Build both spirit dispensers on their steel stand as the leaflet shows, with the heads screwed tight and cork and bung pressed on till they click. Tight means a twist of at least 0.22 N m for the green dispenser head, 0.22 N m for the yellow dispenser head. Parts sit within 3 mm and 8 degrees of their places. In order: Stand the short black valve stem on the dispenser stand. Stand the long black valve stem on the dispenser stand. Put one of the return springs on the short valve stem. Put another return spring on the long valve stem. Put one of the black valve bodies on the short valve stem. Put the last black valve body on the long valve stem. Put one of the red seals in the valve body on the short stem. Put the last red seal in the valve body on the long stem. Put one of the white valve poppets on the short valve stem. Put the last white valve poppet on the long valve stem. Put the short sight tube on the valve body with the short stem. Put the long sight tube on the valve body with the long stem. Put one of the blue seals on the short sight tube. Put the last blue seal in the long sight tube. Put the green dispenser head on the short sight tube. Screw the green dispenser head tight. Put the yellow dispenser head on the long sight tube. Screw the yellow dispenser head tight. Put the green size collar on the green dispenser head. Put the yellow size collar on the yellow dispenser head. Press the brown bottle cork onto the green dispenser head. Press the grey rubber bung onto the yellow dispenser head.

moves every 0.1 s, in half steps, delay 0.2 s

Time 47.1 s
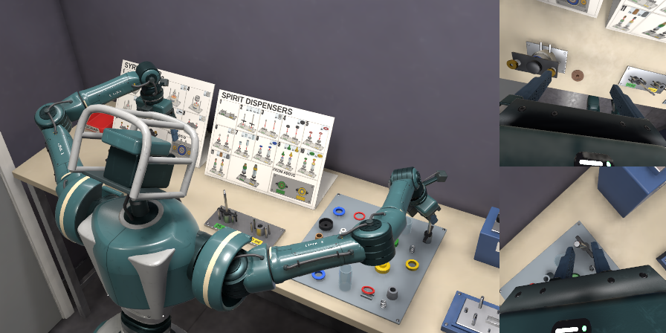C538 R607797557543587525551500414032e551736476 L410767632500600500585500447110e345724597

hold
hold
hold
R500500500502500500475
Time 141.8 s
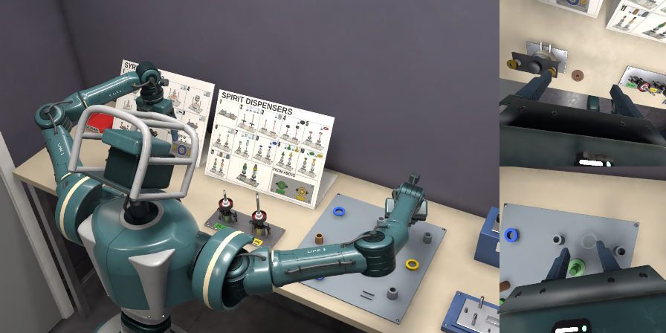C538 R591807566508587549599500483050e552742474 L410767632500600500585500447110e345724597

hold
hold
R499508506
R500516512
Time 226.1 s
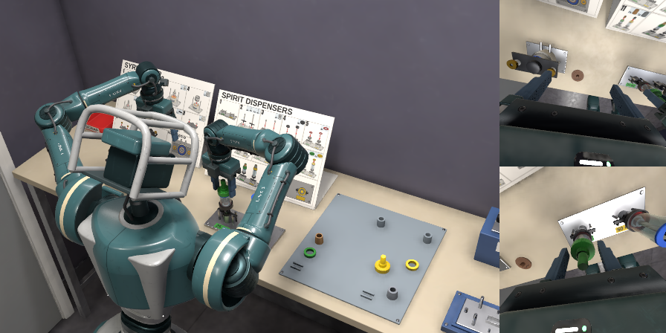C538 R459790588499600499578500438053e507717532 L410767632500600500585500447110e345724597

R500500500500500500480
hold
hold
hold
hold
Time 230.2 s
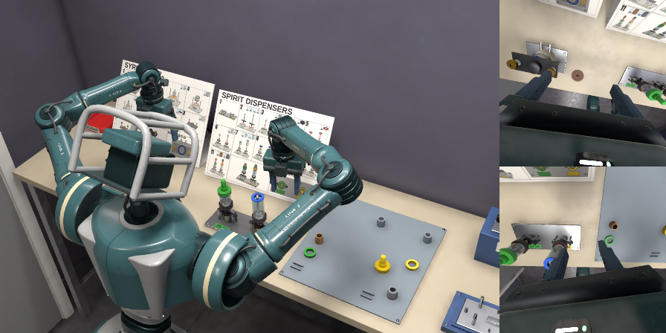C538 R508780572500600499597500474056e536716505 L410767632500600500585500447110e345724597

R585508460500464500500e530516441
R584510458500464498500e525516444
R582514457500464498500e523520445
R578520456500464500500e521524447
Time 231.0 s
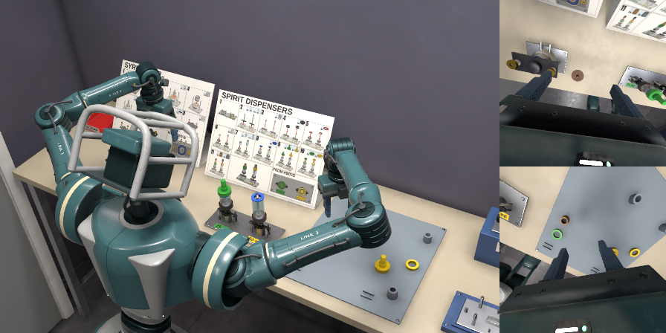C538 R544787554500600500596500528056e548725480 L410767632500600500585500447110e345724597

R565548450498464500500e508530459
R561552449500464500500e506528458
R559552449500464500500
R557550450500466500500
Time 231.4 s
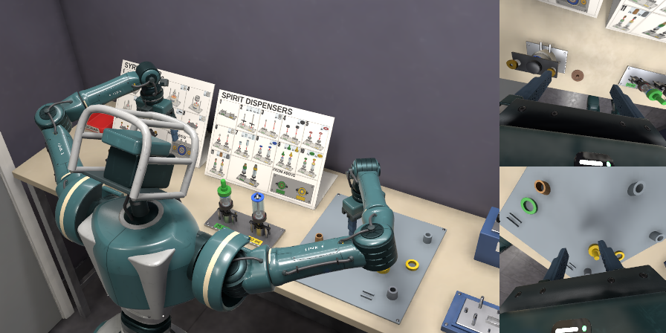C538 R559796543500600499584500554056e551732470 L410767632500600500585500447110e345724597

R544538462500474500500
R529524475500482500500
R515510489
R505504497
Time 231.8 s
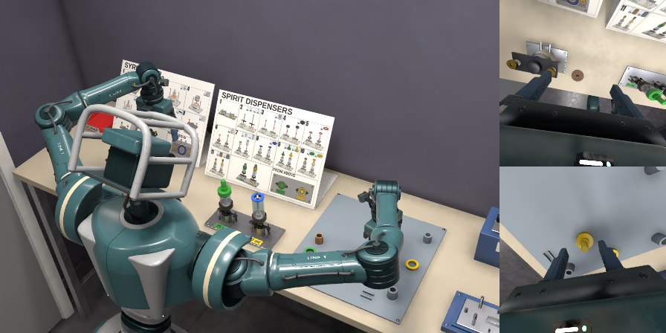C538 R570806533500600500570500571056e551737462 L410767632500600500585500447110e345724597

hold
hold
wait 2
R500514502
R500530502
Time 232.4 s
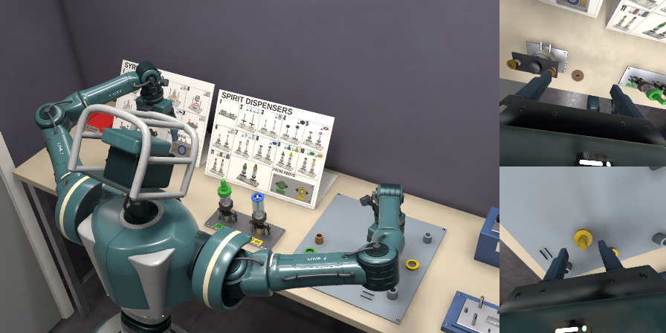C538 R571807532500600500569500573056e551738461 L410767632500600500585500447110e345724597

R500542502
R500546500
R500540500
R500530500
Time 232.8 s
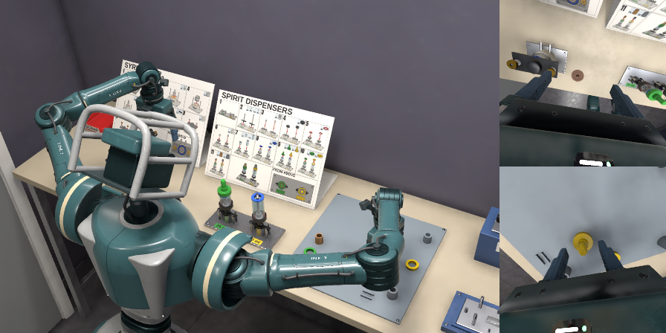C538 R571813533500600500569500573056e552740462 L410767632500600500585500447110e345724597

R500516500
hold
hold
R500500500500498500480
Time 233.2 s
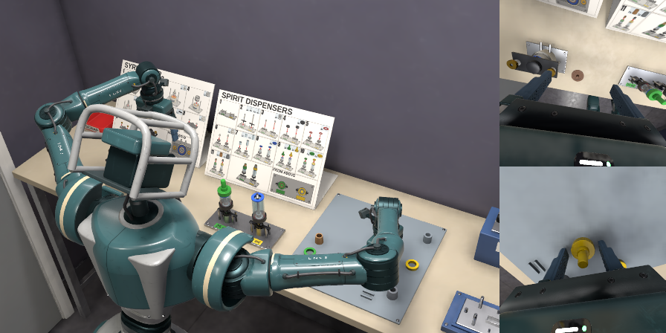C538 R571819533500600500569500573056e552742464 L410767632500600500585500447110e345724597

hold
hold
hold
hold
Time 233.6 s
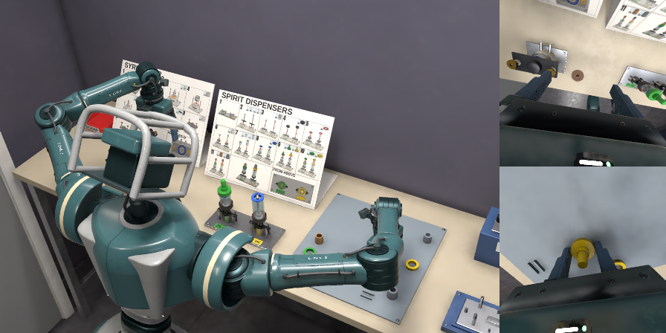C538 R571819533500600500568500573041e552742464 L410767632500600500585500447110e345724597

hold
R500498500500500500495
R498484500
R496468501
R486456509500490500500
R472448517500478500500e498478502
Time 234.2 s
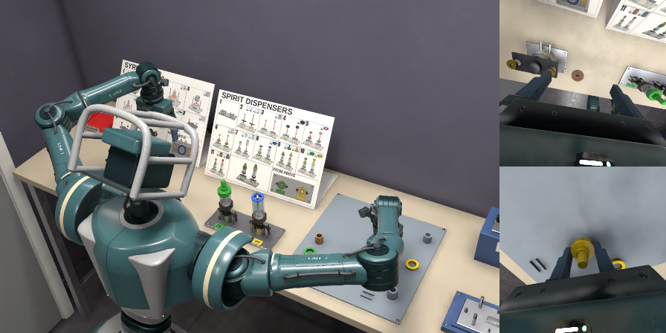C538 R571817533500600500568500573040e552741463 L410767632500600500585500447110e345724597

R461448523500470500500
R454450526500466500500
R454454527500464502500
R454454527500464502500
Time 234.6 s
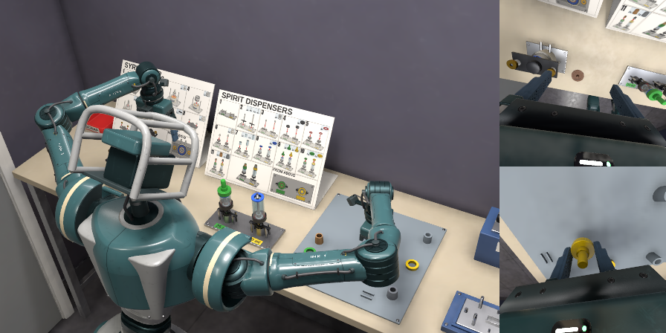C538 R564806537501600500554500584040e551738463 L410767632500600500585500447110e345724597

R452456527500466500500
R449458529500464500500
R449462529500464500500
R449466531500464500500
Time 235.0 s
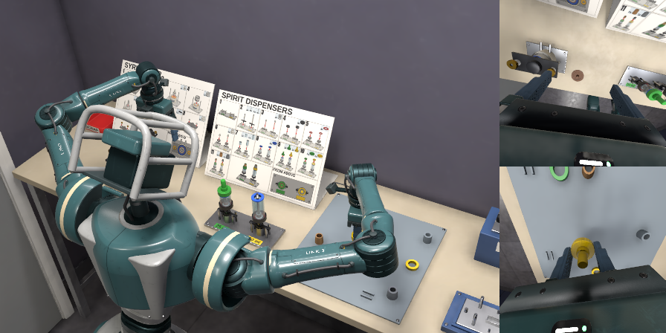C538 R554796543501600500530500596040e551734467 L410767632500600500585500447110e345724597

R447468530500466502500e493474533
R445472532500466502500
R442476533500464500500
R442480533500464500500
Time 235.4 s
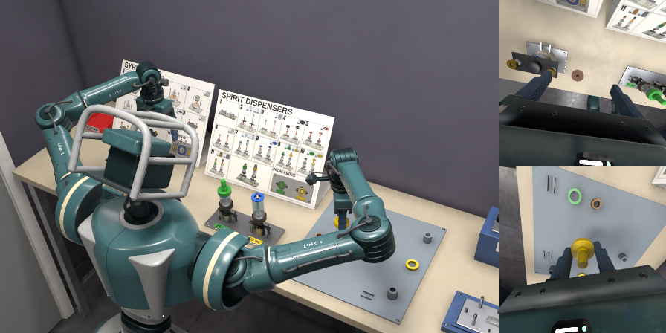C538 R542789549500600500503500600040e550730473 L410766632500600500585500447110e345724597

R442484533500466500500
R440486535500466500500
R438488535500464502500
R438486535500464502500
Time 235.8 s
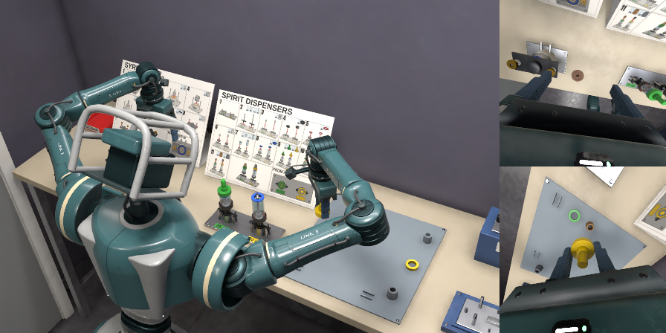C538 R529784557501600500476500597040e548726483 L410767632499600500585500447110e345724597

R440486535500464500500e480486549
R438486535502464500500e476482548
R438486535502466500500
R440488535500466500500
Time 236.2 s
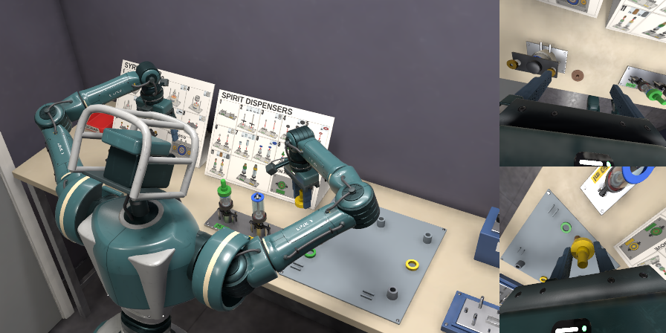C538 R515782564500600499450501586040e545724494 L410767632499600500585500447110e345724597

R440488535500464500500
R440488535500464500500
R438486535500466500500
R440488533500466500500
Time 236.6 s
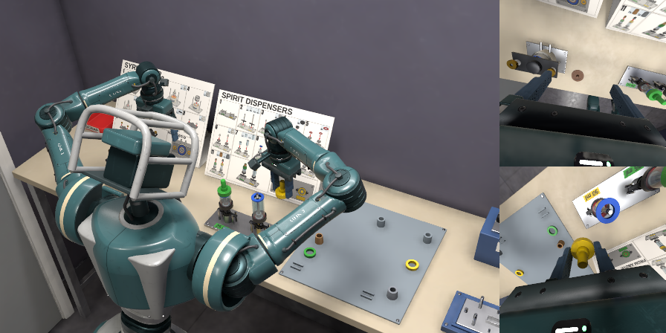C538 R502779572500600500428500570040e539722505 L410767632499600500585500447110e345724597

R454490527500472500500
R468494518500482502500
R484496509502490502500
R495498503
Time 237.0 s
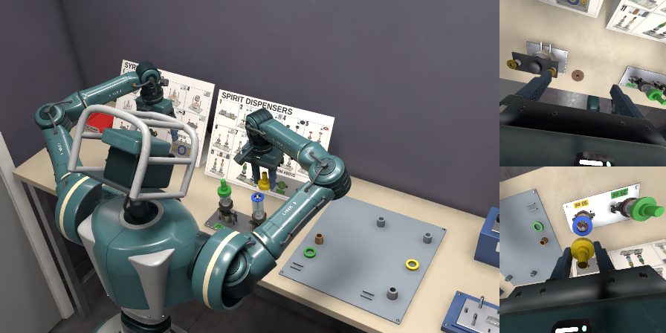C538 R490776579501600499414501552040e532721515 L410767632500600500585500447110e345724597

hold
hold
R493500486e501490494
R485502473
R484502468
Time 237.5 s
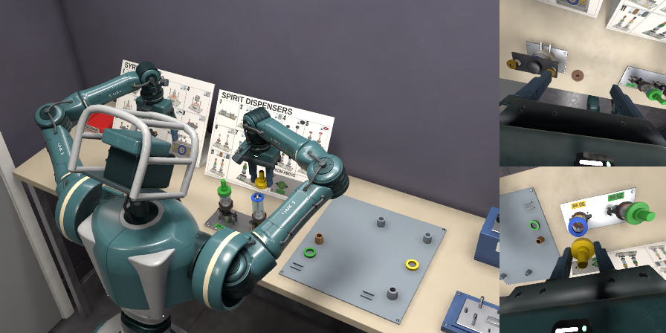C538 R489776579500600500413500549040e531721516 L410767632500600500585500447110e345724597

R485504473
R489504482
R496506491
R498506498
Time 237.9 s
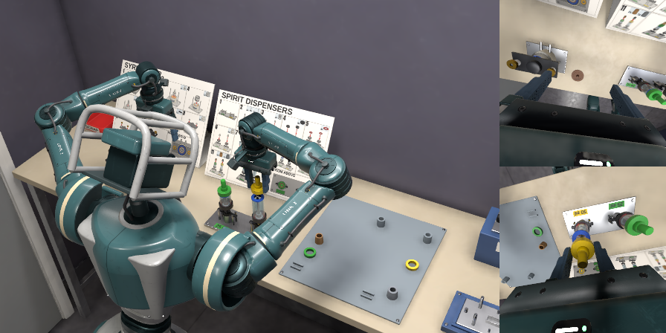C538 R486777573500600500413500549040e532720514 L410767632500600500585500447110e345724597

R500508500
R500510500
R500508500
R500506500
